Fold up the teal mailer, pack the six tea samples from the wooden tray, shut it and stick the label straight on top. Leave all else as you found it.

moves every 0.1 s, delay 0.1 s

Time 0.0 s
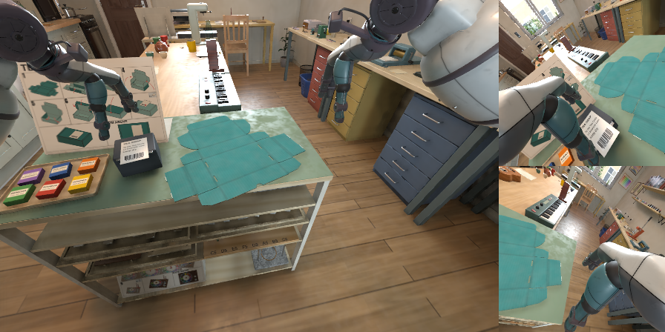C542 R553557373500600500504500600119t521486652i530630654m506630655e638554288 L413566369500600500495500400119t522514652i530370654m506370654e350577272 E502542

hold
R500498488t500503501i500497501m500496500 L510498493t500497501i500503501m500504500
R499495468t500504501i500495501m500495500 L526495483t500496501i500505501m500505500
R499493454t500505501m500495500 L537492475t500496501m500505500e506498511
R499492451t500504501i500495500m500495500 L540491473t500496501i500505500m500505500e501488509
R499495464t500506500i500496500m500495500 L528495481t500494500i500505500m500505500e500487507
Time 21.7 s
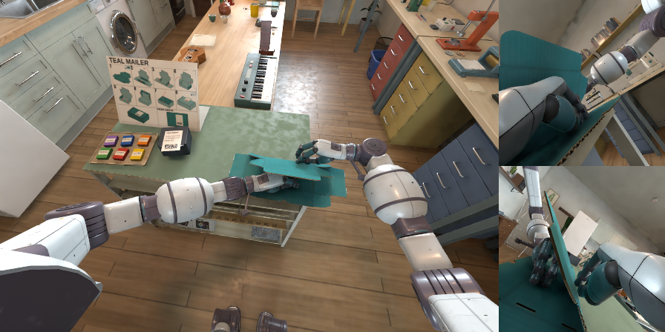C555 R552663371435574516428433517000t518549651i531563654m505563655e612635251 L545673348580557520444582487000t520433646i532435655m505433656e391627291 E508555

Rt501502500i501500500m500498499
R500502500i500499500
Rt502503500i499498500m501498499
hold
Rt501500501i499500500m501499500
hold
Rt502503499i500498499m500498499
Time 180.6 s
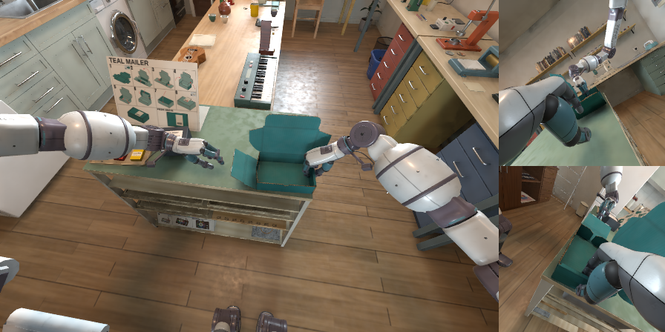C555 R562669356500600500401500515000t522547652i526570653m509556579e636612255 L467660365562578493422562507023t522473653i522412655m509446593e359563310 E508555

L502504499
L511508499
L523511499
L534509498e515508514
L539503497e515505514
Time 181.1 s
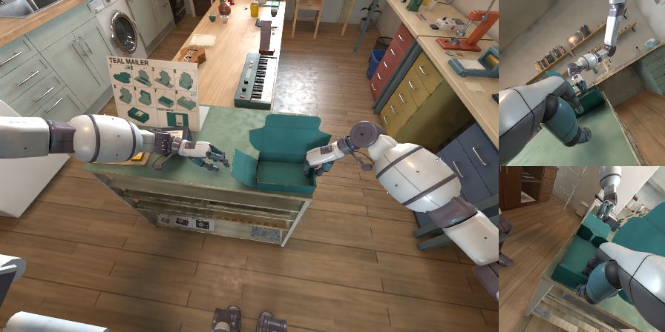C555 R562669356500600500401500515000t522547652i526570653m509556579e636612255 L474664364562578494422562507023t522473653i522412655m509446593e361566311 E508555

L535494497e511501510
L527487498e506497506
L523486499e505496506
Rt505530487 L522488498e506497506
L523491498e507499507
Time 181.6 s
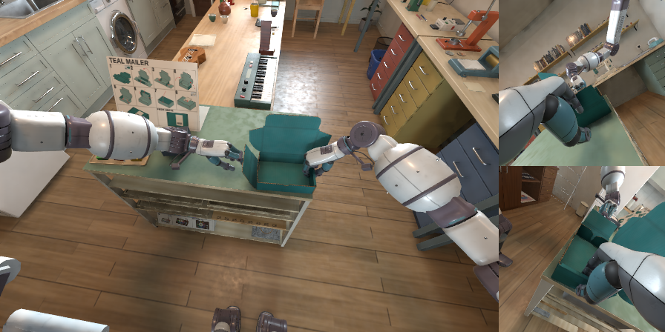C555 R562669357500600500401500515000t522547652i526570653m509556579e636612255 L490660363562578494422562507023t522473653i522412655m509446593e367566317 E508555

L524493499
L524497498
L522496499
L518499499i499498500
L514501499
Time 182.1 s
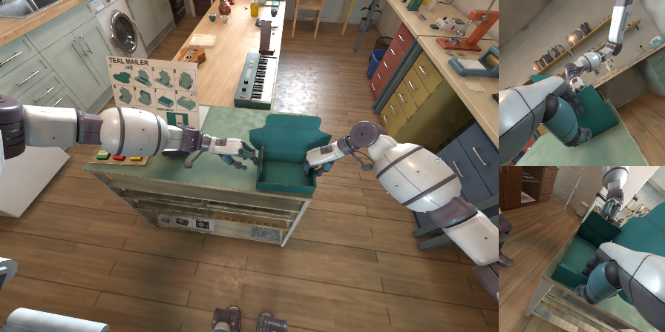C555 R562668356500600500401500515000t522547652i526570653m509556579e636612255 L502657361562578494422562507021t522472653i523417654m509446593e372566320 E508555

L513504499i498492501
L514505499i498488502
L514506499i498486503
L512507498i498488502
L510507499500500503500
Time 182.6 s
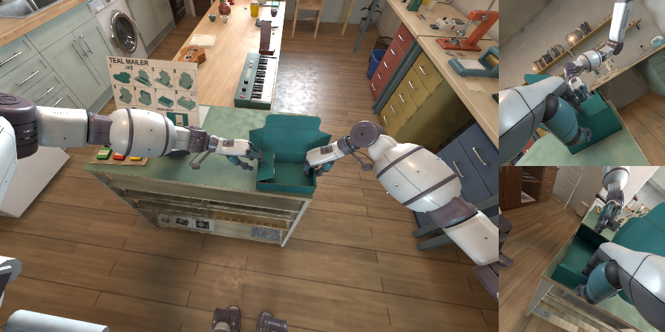C555 R562668356500600500401500515000t522547652i526570653m509556579e636612255 L508658361562578494422562507025t522472653i522409655m509446593e375568323 E508555

L509506500501500508500
L511505500502500514500i499500500
L511505499501500518500i500502500
L509504500501500519500i500503500
L507504500501500518500i500504499
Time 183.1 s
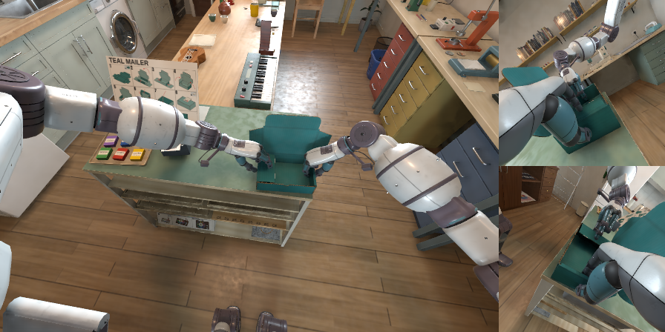C555 R562668356500600500401500515000t522547652i526570653m509556579e636612255 L512661360545589495411545508026t522473653i521406655m509446593e382560330 E508555

L505505500502501518500i501504499
L505506499501501517500i500504499
L505506500501500517500t500496499i501505499
L505506500501500517500t500494499i501507500m500500497
L504505500501501515500t500494499m500500496
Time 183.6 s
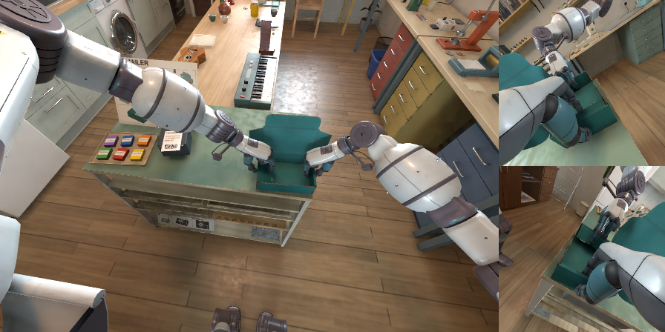C555 R562668356500600500401500515000t522547652i526570653m509556579e636612255 L513664360516599498402516509023t522472653i522412654m509446593e402537342 E508555

L503504500501501513500i500503500e545469510
L502504500501500511500t500493499i500503499m500500497e533481506
L502504500501500508500t500493499i500503499m500500496e521490503
Le510496502
Lt500496499i500500501m500500496
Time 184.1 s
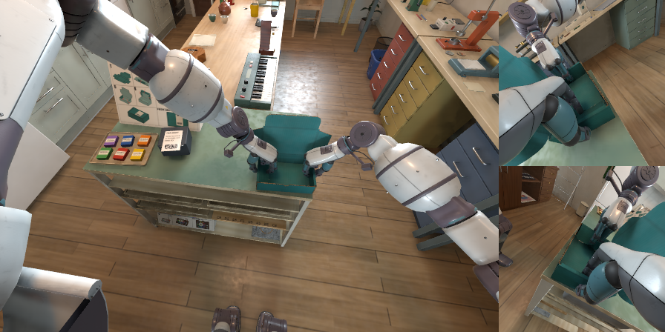C555 R562669357500600500401500515000t522547652i526570653m509556579e636613255 L513666361497600500400497509018t522470653i523416654m509446587e421523347 E508555

Lt500497500i500499501m500500497
Lt501498500m500500499
Lt500499500i499499500m500500501
Li499499500m500500503
Lt500499500m500500504
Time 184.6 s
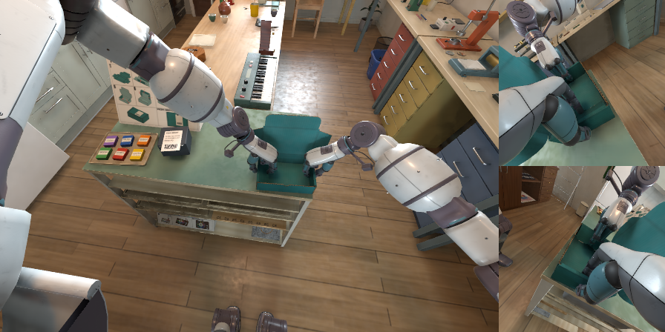C555 R562668356500600500401500515000t522547652i526570653m509556579e636612255 L513665360497600500400496509020t522470653i522415655m509446584e422522346 E508555

Li500499500
Lm500500503
L500501501t501489498i501509498
L499501501t502483496i502515497m500500499
L499502501t501483496m500500497
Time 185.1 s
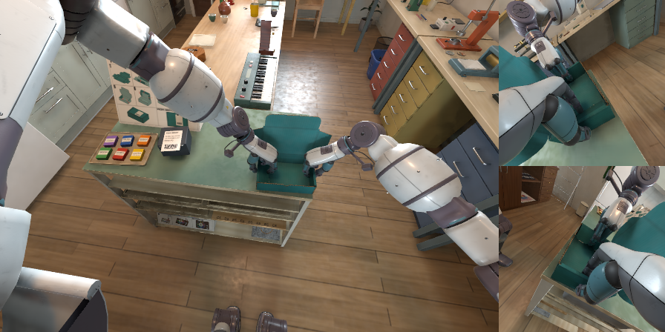C555 R562668356500600500401500515000t522547652i526570653m509556579e636612255 L513665360496600500400496509018t522469653i523415654m509446589e422522346 E508555

L499502501t501483496i502513497
L499502500t501483496i501510498m500500498
L499502500t501483496i501510498m500500498
L499501500499500499500t501482495i501510497
L498501501499500498500t501482495i502512496
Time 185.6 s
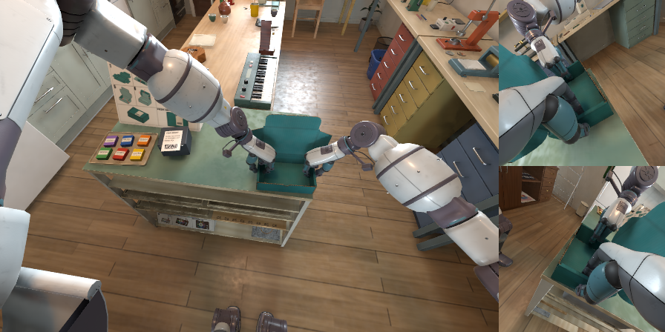C555 R562668356500600500401500515000t522547652i526570653m509556579e636612255 L512666361497600500400497509006t523462652i524424653m509446585e421523346 E508555

Ri505471485 L497501501t501481495i502514496m500499499
L497501500t502481494i503516495
L498501500500500499500t502481494i503518494m500499499
L498501501500500498500t502480494i503520493m500500499
L498501501t502479493i503521493
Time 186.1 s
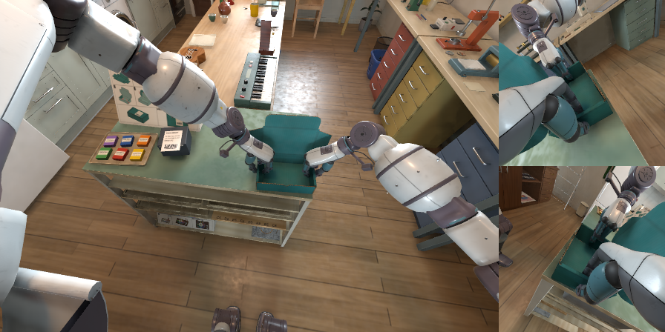C555 R562668356500600500401500515000t522547652i525570653m509556579e635612255 L510666361499600500400499509004t523459652i524423654m509445583e417525346 E508555

Li504522492m500500499
Lt502478493i504523492m500500499
Lt503478492i504524491m500500498
hold
Lt503476491i505526490
hold
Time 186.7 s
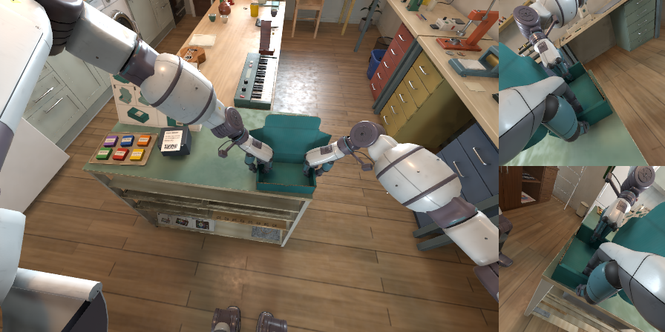C555 R562668356500600500401500515000t522547652i525570653m509556579e636612255 L510666361500600500400500509003t523458652i524423654m509445581e415526345 E508555

L499501500499500495500t503475490i505527489m500500499
L497501499498500487500t502474490i503529489
L495501500498500482500t502472489i503528488
L494500502499500481500
L496499502500500486500
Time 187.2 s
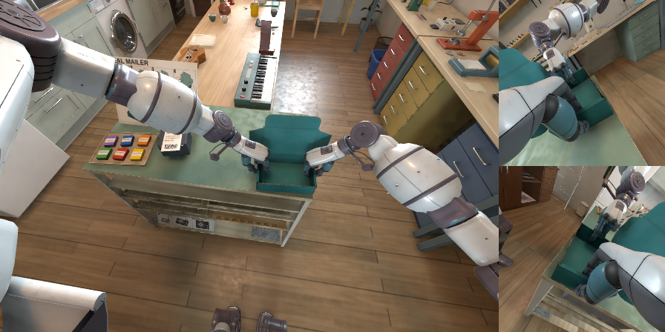C555 R562668356500600500401500515000t521547652i525569653m509556579e636612255 L510666361519598497402519509000t524455651i527427654m509445580e399540340 E508555

Lt501474489i500525488m500499499
L504500500500500503500
L506502499500500512500
L508502499501501517500t503475489
L508502499501501519500
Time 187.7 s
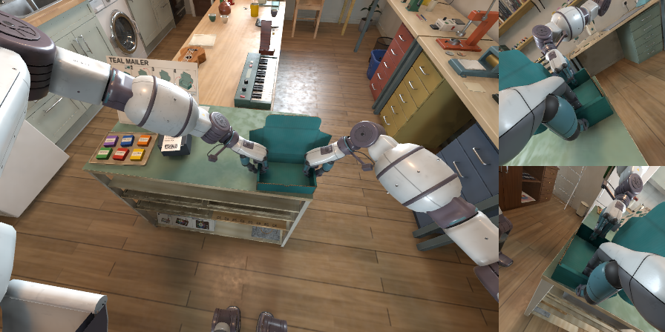C555 R562668356500600500401500515000t522547652i525569653m509556579e636612255 L510666361516599498402516508000t523453651i527430653m509444579e395543339 E508555

L505502500501500514500
Lt505472488i503523489
hold
hold
Li504522490
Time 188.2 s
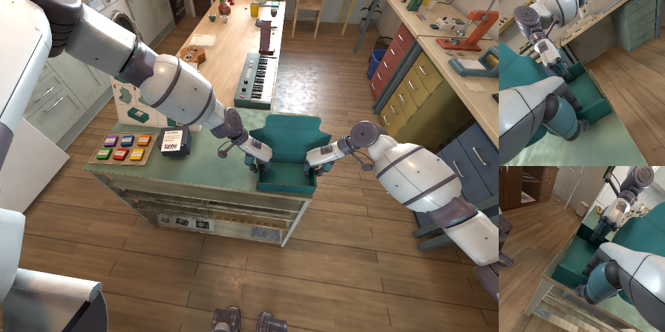C555 R562668356500600500401500515000t521547652i525569653m509556579e636612255 L510666361501600499400501509000t523455651i525432652m509444579e414527345 E508555

Lt505473489i504521491
L500504500t505479493i502515494m500500499
L499507498t502486495i498510496
L499510498t502491497i498505498
L499513499t503494499i499502500
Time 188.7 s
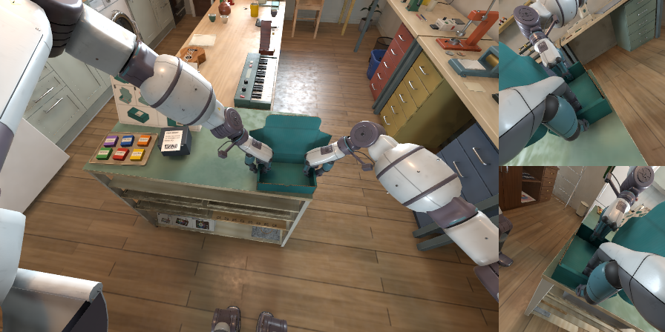C555 R562668356500600500401500515000t521547652i525569653m509556579e636612255 L510666361501600500400501509000t523455651i525431652m509444578e414527345 E508555

L500514499t503496499i499500500
L500511500t501498500i499500500
L499512500i500498500
L499514500t497497499i500499500m500501503
L498515500t497497499
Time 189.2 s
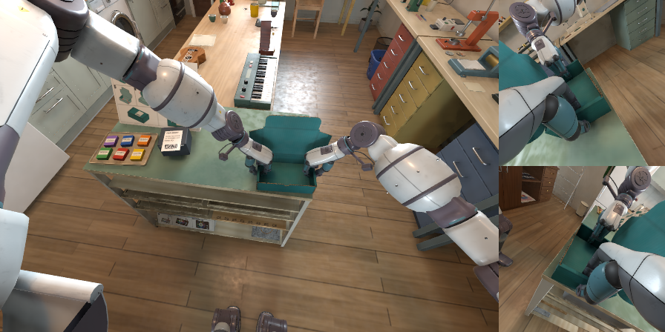C555 R562669357500600500401500515000t521547652i525569653m509556579e636613256 L510669361501600501400501509001t525458653i525429653m509443575e415529346 E508555

L497515500t497497499i500499500m500501505
Lm500501506
Lm500501507
L497512500
L497508500t499497500i500499501m500501508
L497504500
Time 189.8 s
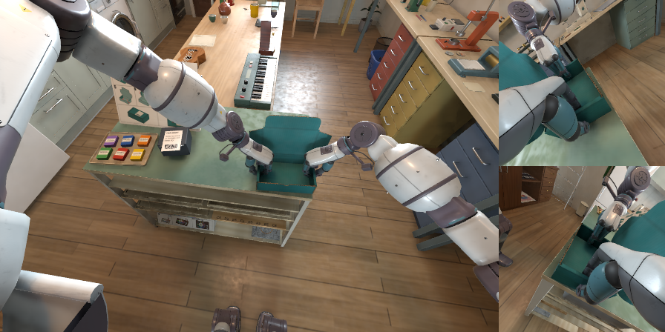C555 R562668357500600500401500515000t521547652i525569653m509556579e636613256 L511669361500600501400500509002t523459653i525428653m509444574e415529346 E508555

L497501500t499497499
L498502500t499497499i500501500
L499503500t500497499i500502500
Lt500498500
Lm499500503
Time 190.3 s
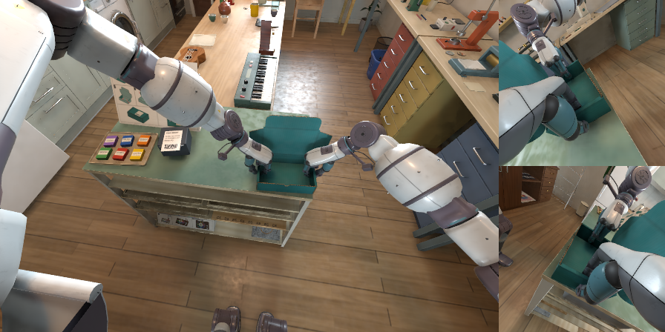C555 R562668356500600500401500515000t521547652i525569653m509556579e636612255 L510668360501600500400501509000t522456652i524428654m509445580e414528345 E508555

Lt500497499i500502499
R499503500 L500504500t501488496i502511496m500500504
R499502500 Lt503476491i504521491m500500503
R491502505 L491504505t503469487i505528487m500500501
R479502511 L479504511t503469487m500499500
R468502516 L469504516m500499499
R464502519 L464504518t503469487m500500499
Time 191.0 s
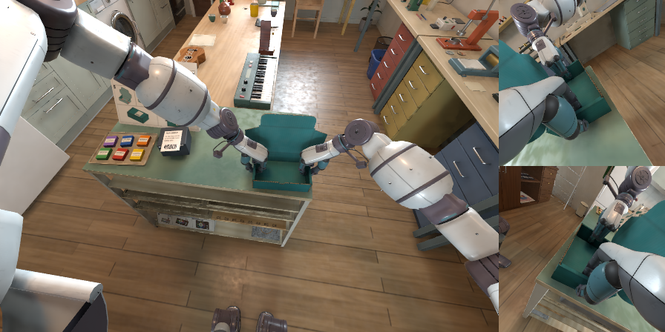C555 R556668359500600500401500515000t522547653i525569653m509556579e633614258 L504668364500600501400500509000t522454652i526431653m509444580e411528345 E508555

R462502520 L463504519m500500499
R463502520 L463504519m500500499e473510490
R464502520 L464504519e470515488
R464502520 L464504519e468519486
R467502517 L467505517499500501500e472519486
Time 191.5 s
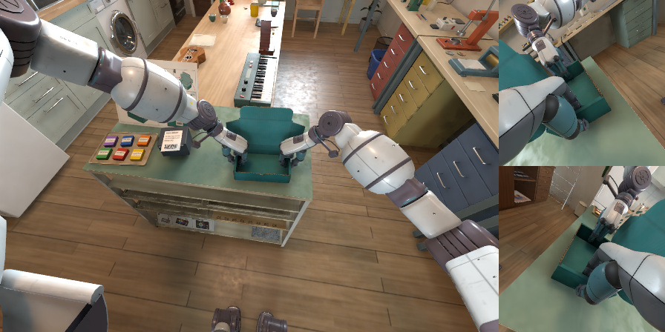C555 R538668370500600499401500515000t522547652i525569653m509556579e620618271 L486668374501600500400501509000t522454652i526431653m509444579e396532339 E508555

R472502514 L472505513e478517488
R483502509 L482505508e486512493
hold
R499502501
hold
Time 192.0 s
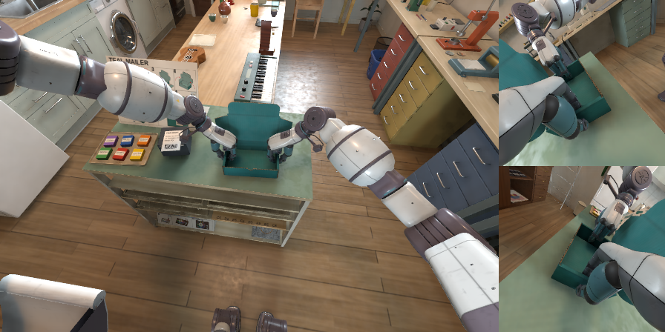C555 R529668374500600500401500515000t521547652i525570653m509556579e612619279 L476668379500600500400501509000t522454652i526431653m509444579e386538334 E508555

Rt505527489i505474487 Lt503473489i503525489
Rt502512496i502488495 Lt501487496i501512496
Rt499500500i500501500 Lt500501500i499500500
Rt500499500
Ri500501500 Lt500501500i500499500
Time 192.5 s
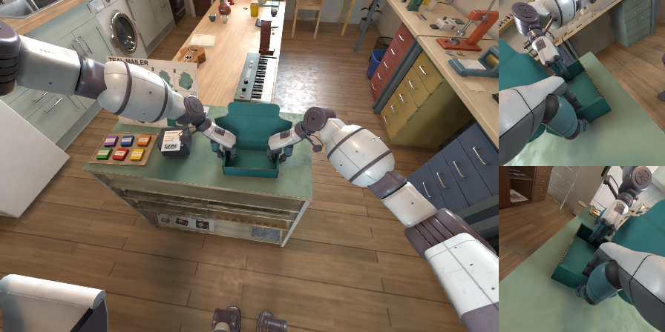C555 R528668374500600500401500515000t521545653i525571653m509556579e612619279 L476668379500600499400500509000t522455652i526429654m509444579e386538334 E508555

Rt501500500 L499504500
R500501501t500499500i499502500 Lt500501500i500498500
Rt500494499i499507500m500500502 Lt500506500i499494500m500500503
Rt500487500i498514501m500500503 Lt499513500i497487500m500501505
Rt500485500i498516501m499499511 Lt499515500i497485500m500502512
Li498489501m499501516
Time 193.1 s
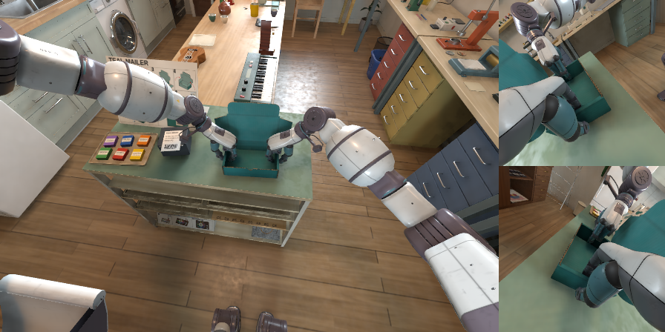C555 R528668374500600500401500515008t521539653i524578653m509556579e612619279 L476668379500600500400500509008t522461653i525423654m509444579e386538334 E508555

Rm499500515 Li499495501m499499513
Ri500500501m500501514 Lt500502501m499499512
Rm500502514 Lm500498512
Rm500502512 Lm500498513
R499497501i500499500m499504511 L501499500m500496515e498500499
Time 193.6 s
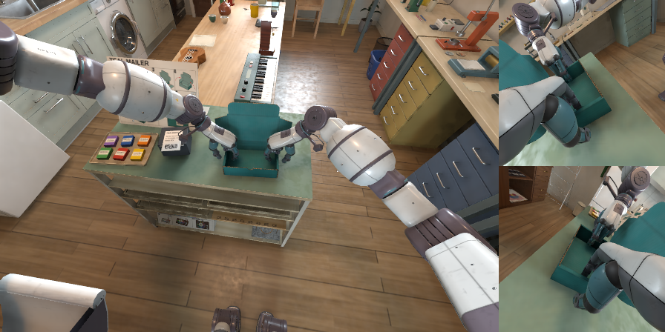C555 R529667375500600501401499515023t521528653i522589655m509552591e613619279 L476667380501600500400501509023t521473653i522412655m508448588e385538334 E508555

R499484501m499505511 L501486500m499496514e492496495
R502469500499500501500m499504508 L498471500499500500500m499495511e482494488
R507457497500500502500m500499500 L494459499500499498500m500497501e471495479
R514458488500500505500m500496495 L485457492499496495500m500501493e459502469
R521463481501500508500m501498491 L476463486499494492500m500503491e453505462
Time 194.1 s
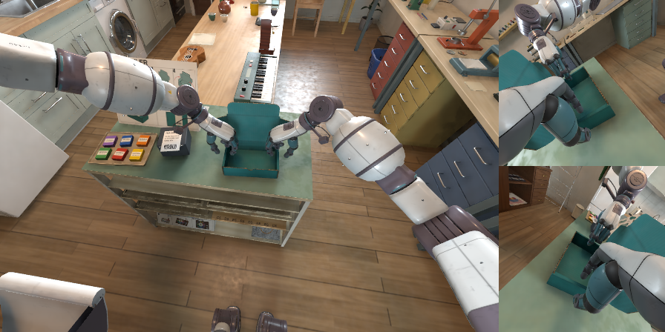C555 R530655373498600501401498515025t521527653i522588655m508556602e616615278 L475655378502600500400502508025t521473654i522412655m508443603e376536327 E508555

R518478484500500507500 L480477489499495493500m500504494e465504470
R508491494500500504500 L492490496m500501497
Lm500500498
hold
hold
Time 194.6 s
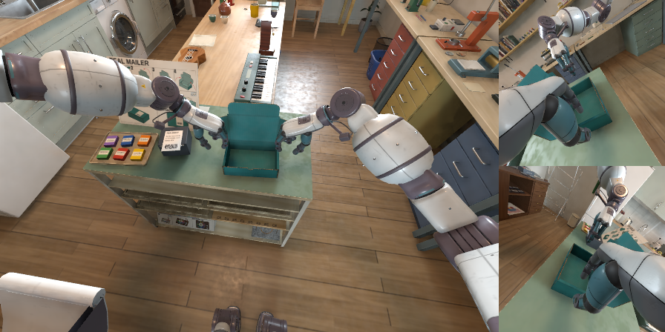C555 R536644369489599502402489515024t521527653i522588655m509554593e624614273 L469644375511599500401511502023t521473654i522412655m508446594e363537317 E508555

L499500499
R500500498 L499500498
R500501498 L498500498
R500501498 L499500498
hold
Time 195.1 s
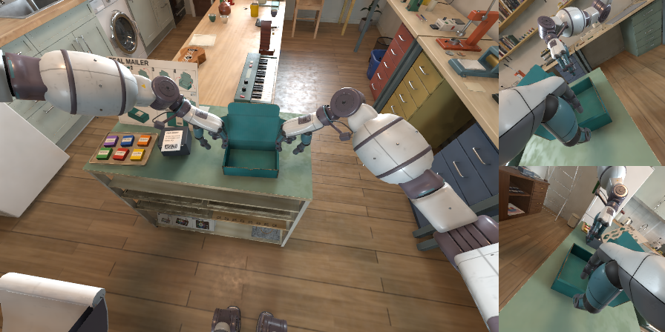C555 R536644369489599502402489515024t521527653i522588655m509554593e624614273 L469644375511599499401511502023t521473654i522412655m508446593e363537317 E508555

R500501500
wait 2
Lt500501500i500497500m500500501
Lt500511502i501486502m500501514
Lt500525502i500472502m498484541
Lt501530500i504466499m497447557
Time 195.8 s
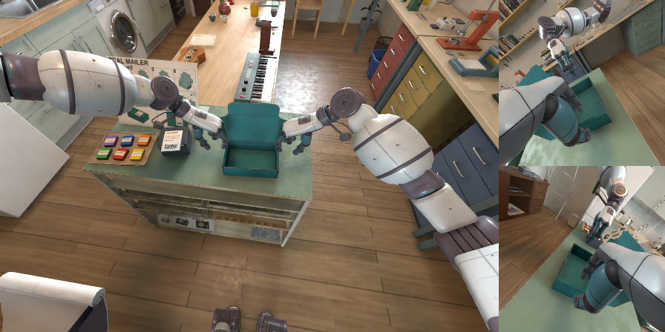C555 R535644368489599502402489515024t521527653i522588655m509554593e624614272 L468643374511599499401511502027t521475654i523408656m508446596e362537316 E508555

Lt500531497i507474497m498434545
Li507485496m500445520
Li504493498m501472502
Lt500504499i501497499m500485500
hold
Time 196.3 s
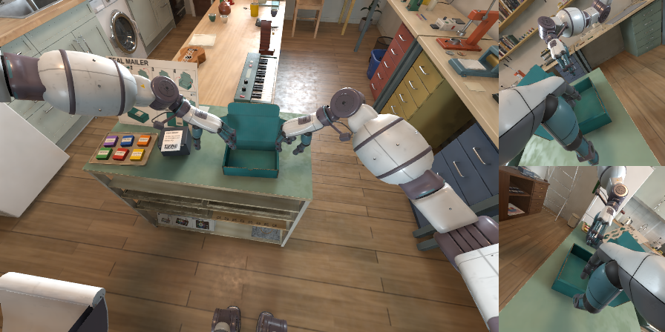C555 R535644368489599502402489515024t521527653i522588655m509554593e624614272 L468643374511599499401511502118t521513652i530371653m506378654e362537316 E508555

hold
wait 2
Rt500500501i500502500
Rt500492502i500511502m499500509
Rt500478502i500524501m498509534
Rt500466500i504533500m496542556
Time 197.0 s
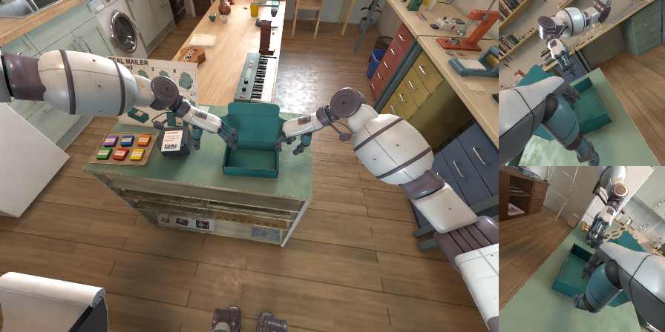C555 R535644368489599502402489515026t521526654i522591656m509554595e624614272 L468643374511599499401511502119t521514652i530370653m506370655e362537316 E508555

Rt501471498i505529497m497566549
Rt501479496i505518496m499560526
Ri505507498m501533506
Rm501518500
hold
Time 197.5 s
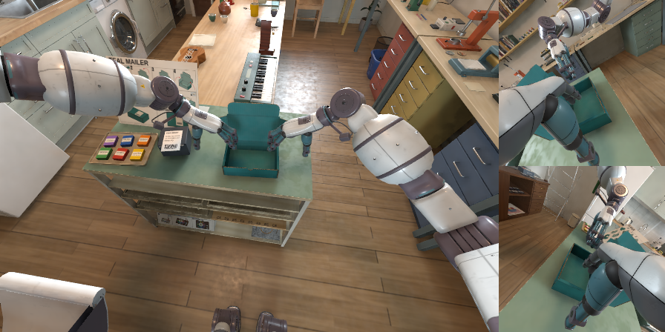C555 R535644368489599502402489515114t522489652i528625655m506620655e624614272 L468644374511599499401511502119t521514652i530370653m506370655e362537316 E508555

hold
hold
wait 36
Ri500504499
hold
hold
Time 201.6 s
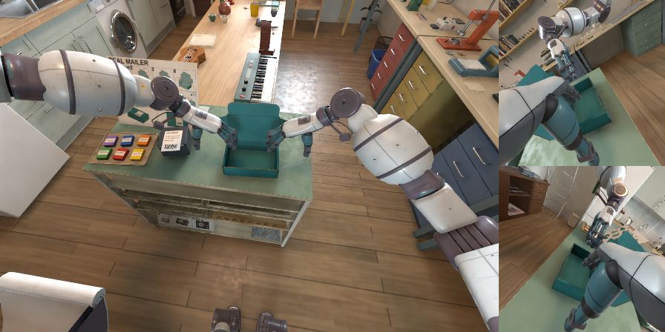C555 R535644368489599502402489515119t522487652i530628654m506630654e624614272 L468644374511599499401511502119t521514652i530370653m506370655e362537316 E508555

hold
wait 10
R514500495500503504500t499510502i500494501m500496500 L490495490500496500500t500491502i500507502m500503500
R528500490501506508500t499511502i500492501m500495500 L479490478500491500500t500488502i500511502m500506500e473492471
R534499486502507510500m500495500 L471485468500487500500t500486501i500513501m500510500e460497454
R531499486503506510500t500506500i500495500m500495500 L469482463500485500500t500488500i500511500m500511500e457505444
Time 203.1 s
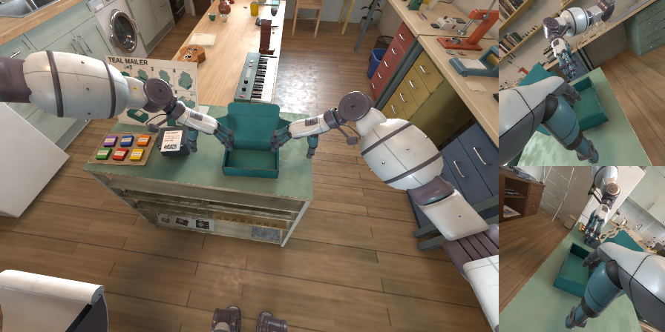C555 R541644366484599503403483520112t521494653i530624655m506627654e628614265 L464642370510599500401510495112t521507653i530376655m506373655e357535309 E508555

R519500492t500504500i500495500m500495500 L471484467500486500500t500490500i500509499m500511500e461508444
R506500498500501502500t500504500i500495500m500495500 L476488475500489500500t500490500i500509500m500511500e471510452
Rt500505500i500495500m500495500 L486496488499494500500t500490500i500510500m500511500e484508472
R500501503500500500500t500505500i500495500m500495500 Lt500489500i500510500m500511500
Rt500504500i500495500m500495500 L501501501t500490500i500511500m500511500
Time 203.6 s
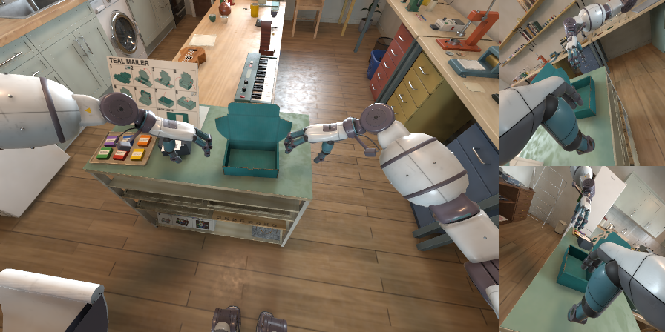C555 R550644363475596506407474525096t521502653i530616655m506620654e633615256 L451635356511599503404511474078t521490653i530393655m506390655e339538286 E508555

Rt500504500i500495500m500495500 L501500500500500501500t500491500i500505500m500511500
Rt500504500i500495500m500495500 Lt500499500i500505500m500505500
R499499499t500504500i500495500m500495500 Lt500499500i500504500m500505500
Rt500504500i500495500m500495500 Li500503500m500501500
Rt500504500i500495500m500495500 Lt501487498i500508499m500505499
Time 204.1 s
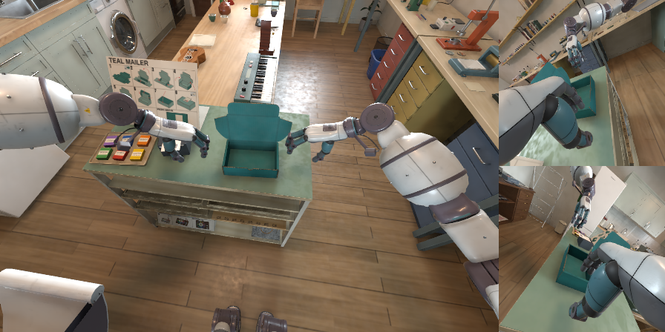C555 R549644363475597506407474525082t521508653i530608655m506612654e633615256 L451635356510599502404510474057t521481654i530404655m506403655e339538286 E508555

R500501502t500504500i500495500m500495500 L501500501t500499500i500501500m500502500
R500500502t500504500i500495500m500495500 L501500502t499500500i500499500m500501500
R500500501t500504500i500495500m500495500
Rt500504500i500495500m500495500 Lt500502500
Rt500504500i500495500m499495500
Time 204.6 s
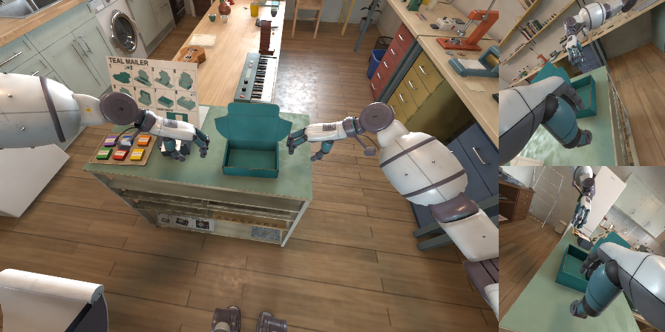C555 R549644364475597506407474525069t521513653i530600655m506604654e632615256 L451635356510599502404510474051t521478653i530406655m506406655e339538286 E508555

Rt500504500i500495500m499495500
Rt500504500i500495500m500495500
Rt500504500i500495500m500495500
Rt500504500i500495500m500495500
Rt500504500i500495500m500495500
